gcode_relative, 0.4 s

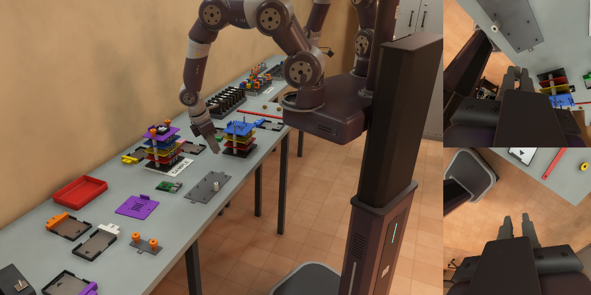R 392 -293 1067, 0 0 -100, 87 -50 0, 21. L 344 293 989, -14 -31 -94, 92 -38 -1, 14. Base. Camera -554 1022 1604, 67 -57 -47, -66 -75 -4

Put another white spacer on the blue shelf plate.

T1 G91 G1 X-0.3 Y-0.4 Z0.0
T2 G91 G1 X48.5 Y-80.4 Z35.5 A0.1 B-0.2 C-0.6 S0.0
